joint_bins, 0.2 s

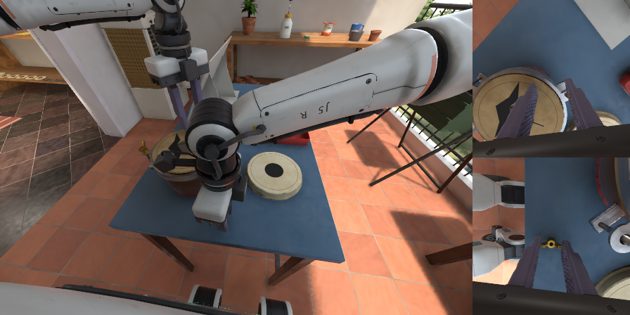R joints 114 0 -104 107 -70 70 15, 303 61 30, 0 0 -100, 100 -8 0, 33. L joints 121 31 -111 79 -64 91 -80, 520 190 151, 0 0 -100, 83 -56 0, 45. Torso joints 215. Base. Head 8 46. Camera 150 11 405, 69 10 -72, 14 -99 0

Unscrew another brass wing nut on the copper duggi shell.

128 128 128 128 128 128 128 46 134 132 125 143 130 125 137 90 128 128 128 128 128 128
